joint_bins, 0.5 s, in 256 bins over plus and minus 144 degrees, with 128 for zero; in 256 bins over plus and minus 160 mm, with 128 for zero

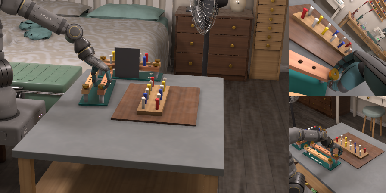R joints 38 -14 55 127 -15 31 45, 430 94 79, -1 0 -100, 97 -25 -1, 27, tips 12 19 104, 17 59 105, 3 58 104. Torso joints 364. Base. Camera 834 -1588 662, -13 93 -34, 99 15 2

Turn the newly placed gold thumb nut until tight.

104 135 94 125 168 135 50 86 128 128 128 128 128 128 128 129 128 128 128 128 128
